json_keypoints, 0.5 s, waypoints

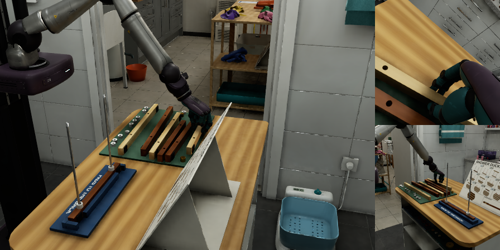R 682 109 36, -2 -1 -100, 100 1 -2, 13, tips 15 33 124, 24 60 126, 7 61 125, -10 40 58, -21 40 53. Base. Camera 1011 -1160 689, -26 86 -44, 96 28 0
{"arm": {"points": [683.8, 109.7, 155.8, 665.2, 108.5, 36.1, 698.2, 108.8, 35.6], "thumb": [14.7, 32.5, 124.0], "index": [24.1, 60.1, 125.7], "middle": [6.8, 61.0, 124.9], "ring": [-9.6, 40.4, 58.3], "little": [-21.1, 39.7, 52.9]}, "base": [0.0, 0.0, 0.000]}

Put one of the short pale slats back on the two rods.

{"arm": {"points": [673.0, 74.1, 235.8, 661.0, 74.1, 116.0, 681.0, 74.3, 115.7], "thumb": [17.2, 48.8, 118.4], "index": [22.0, 51.5, 122.3], "middle": [6.2, 54.0, 122.1], "ring": [-10.6, 42.1, 56.6], "little": [-20.9, 40.2, 52.3]}, "base": [0.1, 0.4, 0.000]}
